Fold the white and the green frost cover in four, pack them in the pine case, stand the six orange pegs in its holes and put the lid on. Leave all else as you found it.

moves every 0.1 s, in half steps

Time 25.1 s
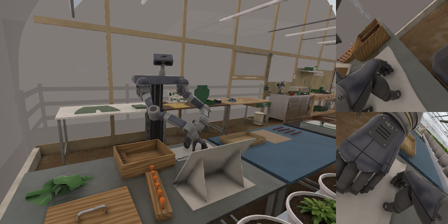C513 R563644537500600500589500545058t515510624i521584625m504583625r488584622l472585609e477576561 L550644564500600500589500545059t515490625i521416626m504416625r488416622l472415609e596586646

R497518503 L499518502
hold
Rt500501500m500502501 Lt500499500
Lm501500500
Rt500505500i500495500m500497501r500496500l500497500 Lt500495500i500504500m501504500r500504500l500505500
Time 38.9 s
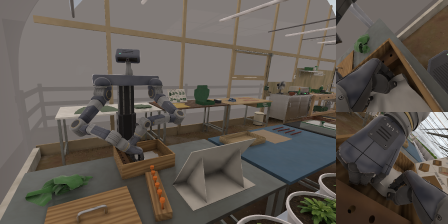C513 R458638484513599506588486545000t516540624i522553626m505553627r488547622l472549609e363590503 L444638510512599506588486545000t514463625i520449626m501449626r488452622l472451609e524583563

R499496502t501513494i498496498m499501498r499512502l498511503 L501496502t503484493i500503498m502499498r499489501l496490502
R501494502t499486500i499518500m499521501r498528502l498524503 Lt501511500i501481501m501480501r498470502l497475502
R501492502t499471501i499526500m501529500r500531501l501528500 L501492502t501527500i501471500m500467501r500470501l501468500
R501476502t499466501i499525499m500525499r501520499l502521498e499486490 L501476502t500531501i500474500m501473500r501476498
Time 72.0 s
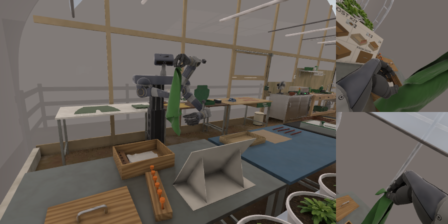C513 R518488535449564442459423451000t517538625i521551626m503550625r487547622l472549609e519543591 L534576535402509485485500599029t515475624i521431625m504430625r487430622l472428609e595591643

L464494498
L468492499t500501500
L473486500
L476482503e510484491
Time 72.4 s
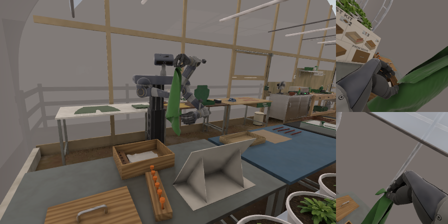C513 R518488535449564442459423451000t517538625i521551626m503550625r487547622l472549609e519543591 L528574534401509485485500599031t515476624i521430625m503430625r487430622l472428609e594591641

L478480504
L480480504
L480480504
L482482503
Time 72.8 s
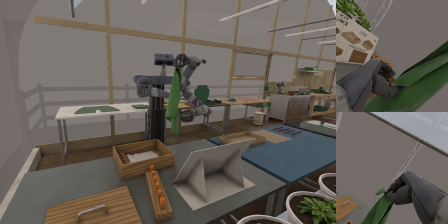C513 R518488535449564442459423451000t517538625i521551626m503550625r487547622l472549609e519543591 L524570535402509485485500599031t515476624i521430625m503430625r487430622l472428609e597587639

L488488501
hold
hold
hold
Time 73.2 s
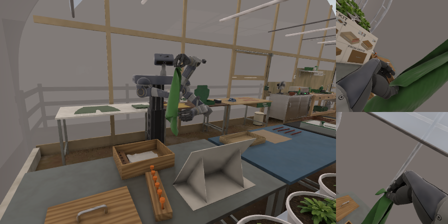C513 R518488535449564442459423451000t517538625i521551626m503550625r487547622l472549609e519543591 L523569535401509485485500599031t515476624i521430625m503430625r487430622l472428609e597586639

hold
hold
hold
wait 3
L492498502t500496500i500505500m501505500r500506500l500505500
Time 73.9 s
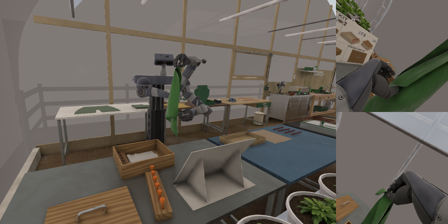C513 R518488535449564442459423451000t517538625i521551626m503550625r487547622l472549609e519543591 L523569535401509485485500599031t515476624i521430625m503430625r487430622l472428609e597586639

L490496503
L490494503t500496500i500506500m500505500r500506500l500505500
L490494503t500496500i500506500m500505500r500506500l500505500
Li500506500m500505500r500506500l500505500
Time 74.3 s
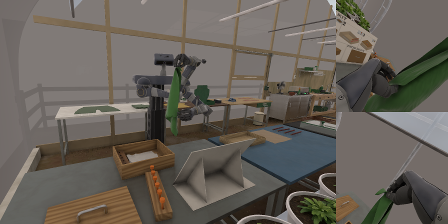C513 R518488535449564442459423451000t517538625i521551626m503550625r487547622l472549609e519543591 L522569535402509485485500599020t515471624i521437626m504436625r487438622l472434609e598585638

Lt500497500i500506500m500505500r500506500l500505500
Lt500497500i500506500m500505500r500506500l500506500
Lt500496500i500506500m500505500r500506500l500506500
Lt500496500i500506500m500505500r500506499l500506500
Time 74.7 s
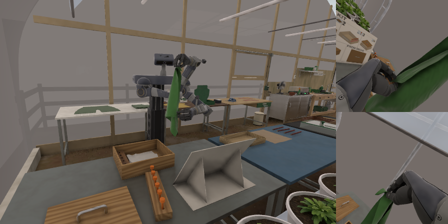C513 R518488535449564442459423451000t517538625i521551626m503550625r487547622l472549609e519543591 L522568535402509485485500599009t515467624i521444626m504443625r487445622l472442609e598585638

Lt500496500i500507499m500505500r500506499l500506500
Lt500496500i500507499m500505500r500506500l500506500
Lt500496500m500505500l501506500
Lt500495500m500505500
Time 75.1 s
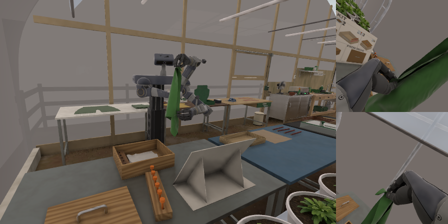C513 R518488535449564442459423451000t517538625i521551626m503550625r487547622l472549609e519543591 L522568535401509485485500599000t515464625i521451625m504449626r487452622l472449610e598585638

Lt500494500m500505500
hold
Lt501485495i499508497m500504498
Lt503472489i498514494m501507496
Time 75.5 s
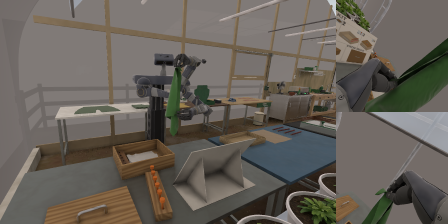C513 R518488535449564442459423451000t517538625i521551626m503550625r487547622l472549609e519543591 L522568535401509485485500599000t515463626i522451625m504452626r487453622l473451610e598585638

Lt505464482i497519491m501510494
hold
hold
hold
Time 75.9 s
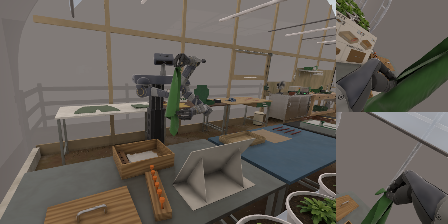C513 R518488535449564442459423451000t517538625i521551626m503550625r487547622l472549609e519543591 L522568535401509485485500599000t515462625i521452625m508452626r487453622l473451610e598585638

hold
hold
hold
hold
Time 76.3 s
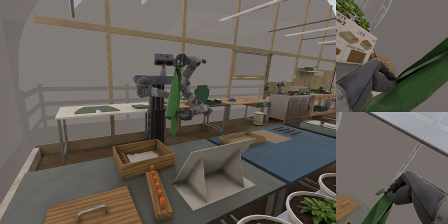C513 R518488535449564442459423451000t517538625i521551626m503550625r487547622l472549609e519543591 L522568535401509485485500599000t515462625i521452625m508452626r487453622l473451610e598585638

hold
hold
hold
hold
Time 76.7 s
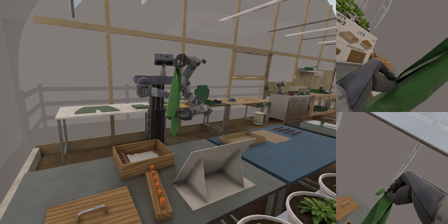C513 R518488535449564442459423451000t517538625i521551626m503550625r487547622l472549609e519543591 L522568535401509485485500599000t515462625i521452625m508452626r487453622l473451610e598585638

hold
hold
hold
R494508502499490498500 L510492507500500492500
R494520500497480497500 L525484514500500485500
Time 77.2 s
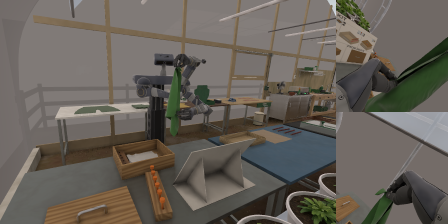C513 R518488535450564441459423451000t517538625i521551626m503550625r487547622l472549609e519545591 L522568535402509485485500599000t515462625i521452625m508452626r487453622l473451610e599584639

R493530498495468497500 L540476522500498477500
R491536498495460497500 L550472527499498473500e546438524
R489540499493456496500 L554470528497500470500
R491542496493456496500 L554468528499500469500
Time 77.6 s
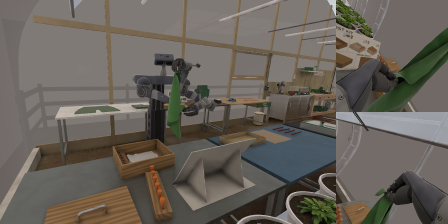C513 R518496534472562427473422444000t517538625i521551626m503550625r487547622l472549609e518560594 L534563541406529484484504599000t516462625i521452625m508452626r487453622l473451610e608572644

R488544495493456496500 L556468528499498469500
R488544493493454496500 L556468528499500469500
R488542493493454496500 L554468528499500469500e523444529
R488542495494456495500 L554468528499500469500e522440531
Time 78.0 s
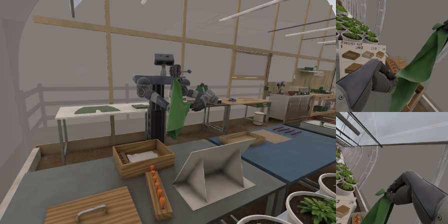C513 R518506532501558419491419442000t517538625i521551626m503550625r487547622l472549609e513574597 L547557547415550483485508599000t516461625i521451625m508452626r487453622l473451610e614560651

R488542495494456495500 L554468530499500469500e514450527
R490542493493454498500 L554468528499498469500e512454528
R491542492493454496500 L552470529499498469500e510454526
R491544492494454495500 L552470529499500469500e506458529
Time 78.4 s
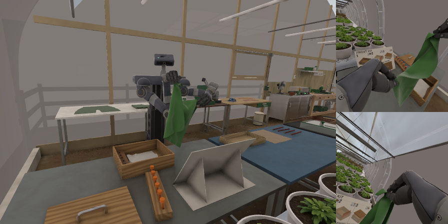C513 R518516530530554421509416446000t517538625i521551626m503550625r487547622l472549609e507586597 L560552553430569482486512598000t516461625i521451625m508451626r487453622l473451610e617548657

R490542493495454497500e449544481 L554470528499500469500e504458528
R489544497496454499500e452540472 L551472533499500467500e503458530
R488548508503454503500 L546474543501500466500e501458539
R485546519509456508500 L542476552502500464500e498456544
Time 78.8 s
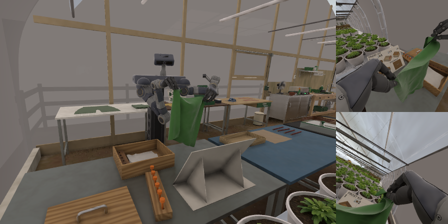C513 R516526530555553435526415453000t517538625i521551626m503550625r487547622l472549609e497594592 L573546560449584481489515598000t516461625i521452625m508451626r487453622l473451610e618539665

R481544537515464516500 L527484565503500466500
R478540548519472524500 L514492569503500468500
R481528543517482522500 L503498553504500478500
R487514529513492517500t503534483 L495500533503500489500
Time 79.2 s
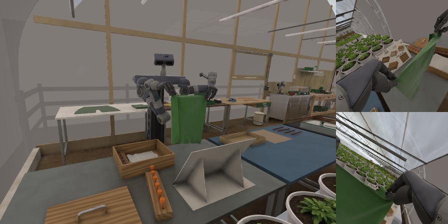C513 R513535539558567454547426452000t516538625i521551626m503551625r487547622l472549609e495590584 L578544574469594483492516598000t516461625i521451625m508452626r487453622l473451610e616533676

R491508519512496513500 L494504523504500493500
R490506517510498512500e497480474 L493502521504500493500
R489496520505498509500e445500439 L492500523502500493500
R488502522507498510500e382514407 L491502526502500493500
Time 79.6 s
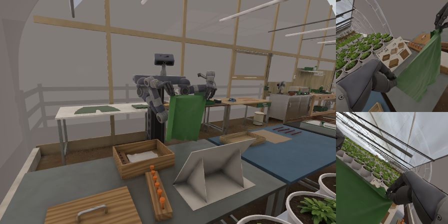C513 R511536544552575459555434449000t516538625i521551626m503551625r487547622l472549609e492587576 L578545578474595485493514599000t516460625i521451625m508452626r487453622l473451610e615531680

R486512525512498513500e346502399 L489502528502500491500
R487516527515496515500e345478411 L489502528502500491500
R487516529515496516500e364458427 L490504532504500491500
R488514531515498516500e390446444 L493504533504500491500
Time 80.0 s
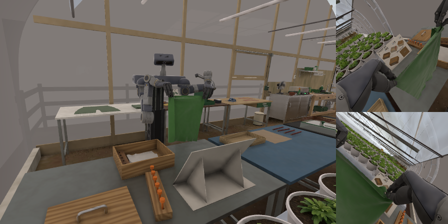C513 R508540549543584467563446444000t517539625i521551626m503551625r487547622l472549609e460583556 L576546585481597486493513599000t516460625i521451625m508452626r487453622l473451610e614530685

R486514539516498520500e394426449 L491506542503502489500
R484520553523496529500e391396452 L485508556506502486500e484488540
R477526559527496536500e404384463 L483508565508500483500e480486545
R475526559527496536500e429392479 L481508566505500482500e478492548
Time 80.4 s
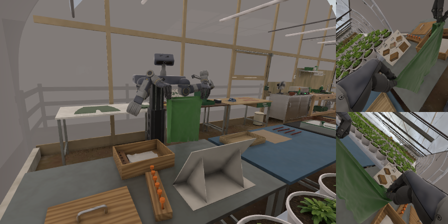C513 R505546560524595482572470438000t517539625i521552626m503551625r487547622l472549609e439562546 L574548596491599490495510599000t516460625i522451625m508452626r487453622l473451610e611528693

R480522552523496531500e455414490 L485508556506500484500
R484516540517498524500e469438494 L492506544505500488500
R490510524513498515500e479460500 L497504526504500493500
R495504510e488486501 L501502512
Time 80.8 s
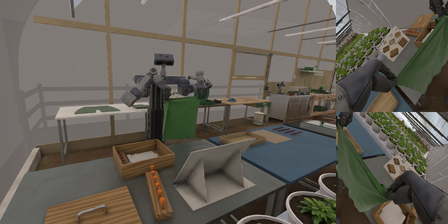C513 R501550569507600495577492436000t518540624i521552626m503551625r487547622l472549609e432547545 L572550605500600493495507600000t517460624i522450625m508452626r487453622l473451610e608527699

Re496500501
hold
hold
hold
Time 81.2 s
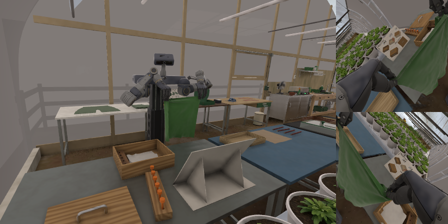C513 R501550569506600496577493436000t518540624i521552626m503551625r487547622l472549609e431547545 L572550605500600493495507600000t517460624i522450625m508452626r487453622l473451610e607526700

hold
hold
hold
hold
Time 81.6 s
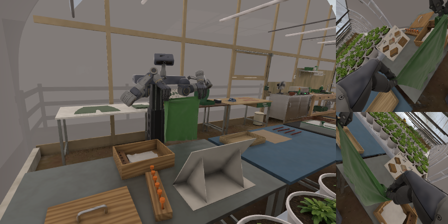C513 R501550569506600496577493436000t518540624i521552626m503551625r487547622l472549609e431547545 L572550605500600493495507600000t517460624i522450625m508452626r487453622l473451610e607526700

hold
hold
hold
hold
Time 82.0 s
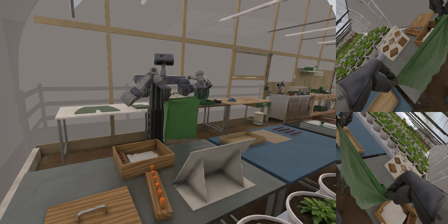C513 R501550569506600496577493436000t518540624i521552626m503551625r487547622l472549609e431547545 L572550605500600493495507600000t517460624i522450625m508452626r487453622l473451610e607526700

hold
hold
hold
hold
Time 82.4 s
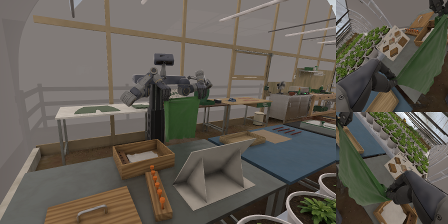C513 R501550569506600496577493436000t518540624i521552626m503551625r487547622l472549609e431547545 L572550605500600493495507600000t517460624i522450625m508452626r487453622l473451610e607526700

hold
hold
hold
hold
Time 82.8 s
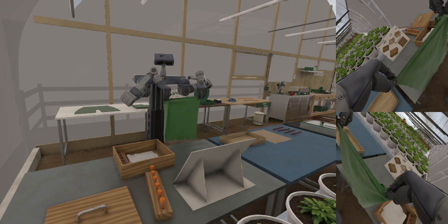C513 R501550569506600496577493436000t518540624i521552626m503551625r487547622l472549609e431547545 L572550605500600493495507600000t517460624i522450625m508452626r487453622l473451610e607526700

hold
hold
hold
hold
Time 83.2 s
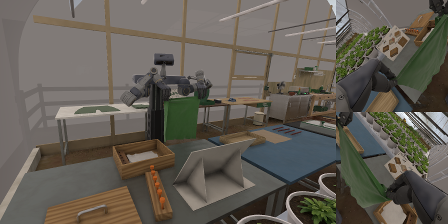C513 R501550569506600496577493436000t518540624i521552626m503551625r487547622l472549609e431547545 L572550605500600493495507600000t517460624i522450625m508452626r487453622l473451610e607526700

hold
hold
hold
hold
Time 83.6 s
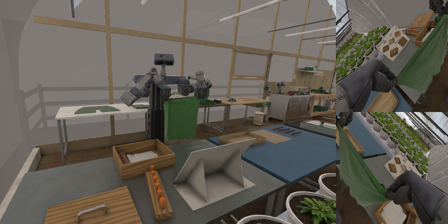C513 R501550569506600496577493436000t518540624i521552626m503551625r487547622l472549609e431547545 L572550605500600493495507600000t517460624i522450625m508452626r487453622l473451610e607526700

hold
hold
hold
hold
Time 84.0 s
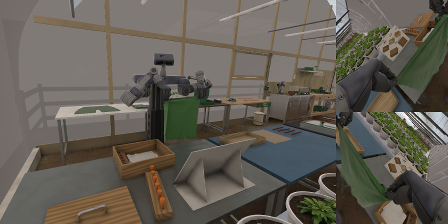C513 R501550569506600496577493436000t518540624i521552626m503551625r487547622l472549609e431547545 L572550605500600493495507600000t517460624i522450625m508452626r487453622l473451610e607526700

hold
hold
R500522506501500504500e490502503 L504522505504498499500
R505548509505502509500e474496505 L507548509508496500500
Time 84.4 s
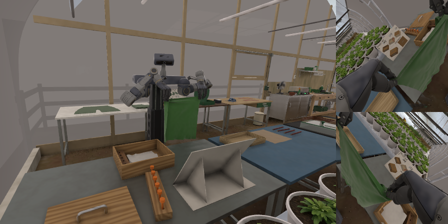C513 R501552570505600497576494436000t518540624i521552626m503551625r487547622l472549609e431547545 L572552606500600494495506600000t517460624i522450625m508452626r487453622l473451610e607527700

R507568510508504512500e461486509 L511568509513494501500
R510578507510506512500e456474513 L515580508515492502500e501508502
R515584496509506510500e460472514 L520584496515490500500e511510487
R521582477506508507500e479494508 L525582478510490499500e518512470
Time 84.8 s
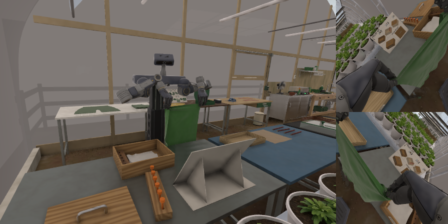C513 R503566571497600503574504433000t518540624i521553626m503551625r487547622l472549609e423542547 L574566607499600503490497599000t517460624i522450626m508451626r487453622l473451610e608529699

R527572455501510504500e494522502 L531572456504490499500e523512456
R532562439498510499500e499536502 L537562439499488498500e524508447
R534556432497510497500e504550501 L539556433495488497500
R534554430494510495500 L540554430495488497500
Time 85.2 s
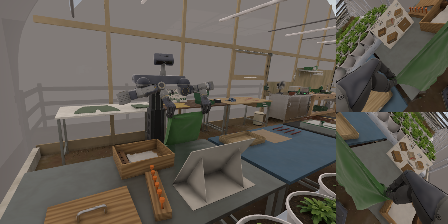C513 R510583558496600504567506426000t518540624i521553626m503551625r487547622l472549609e423549548 L582583594499600505481495598000t517460624i522450626m508451626r487453622l473451610e613532688

R536554429494512495500 L538554431495488497500
R536552429494512495500 L538554429493488498500
R536552429494510495500 L540554428493488498500e514536440
R536554429493510496500 L538554429495488497500e511534438
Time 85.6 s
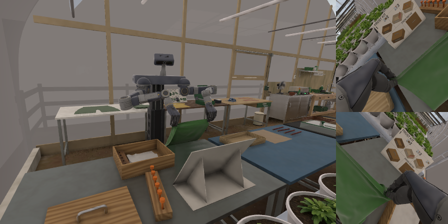C513 R518595543499600502560502420000t518540624i521553626m503551625r487547622l472549609e426556548 L590595578499600501472498596000t518460624i522450625m508452626r487453622l473451610e617539675

R536556429493510496500e513520496 L536554431493488496500e506536440
R536556429493508496500e526528497 L538556431493490496500e500544444
R536552429490506495500e529532500 L538554429493492496500e497542445
R536554431490506495500e532532501 L538556429490492495500e495544445
